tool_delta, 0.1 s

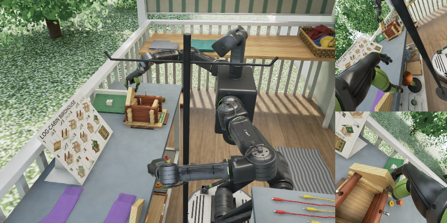R -234 769 1501, -1 100 -3, -99 0 16, 18, tips 15 32 123, 23 65 125, 7 65 124, -10 43 56, -22 42 51. L -45 811 800, -8 97 23, 30 24 -92, 82, tips 15 2 124, 23 -95 126, 6 -95 125, -10 -40 66, -21 -39 60. Base. Camera 942, -1 53 85, 100 3 0

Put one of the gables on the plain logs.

R503493498499502501485t502531486i498483494m499485493r500500500l500500500 L501500500500500500501t500500500m500500500r500500500l500500500 B500500500
